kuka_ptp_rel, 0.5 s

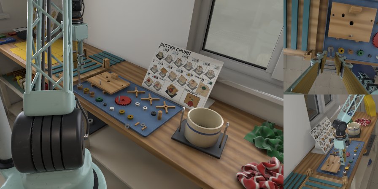R joints -51 39 99 0 42 51, 528 613 157, 0 0 -100, -1 -100 0, 29. Torso joints 167. Base. Camera -148 -395 716, 67 53 -53, 65 -76 7

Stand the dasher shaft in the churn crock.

PTP_REL {A1 0.06, A2 0.69, A3 0.20, A4 0.01, A5 -0.87, A6 -0.07}
